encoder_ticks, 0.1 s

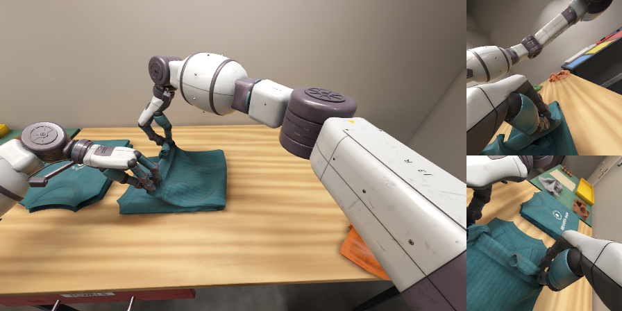R joints 114 -2 -84 55 95 -73 -37, 804 251 937, 2 -24 -97, -3 97 -24, 1, tips 22 46 154, 31 67 155, 5 67 155. L joints 58 66 -31 109 128 -64 -68, 591 241 939, 2 -46 -89, -4 89 -46, 0, tips 18 -45 153, 30 -63 155, 5 -65 155. Torso joints 411. Base. Head 0 41. Camera 229 0 1370, 75 0 -66, 0 -100 0
3344,2022,1093,2671,3134,1218,1622,1,22,46,154,31,67,155,5,67,155,2713,2798,1692,3292,3502,1318,1278,0,18,-45,153,30,-63,155,5,-65,155,411,0,0,2048,2047,2518

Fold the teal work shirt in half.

3334,1988,1084,2631,3127,1227,1613,0,27,85,135,29,42,142,7,54,147,2679,2806,1705,3269,3522,1308,1230,0,26,-85,135,28,-37,142,7,-51,148,411,0,0,2048,2046,2518
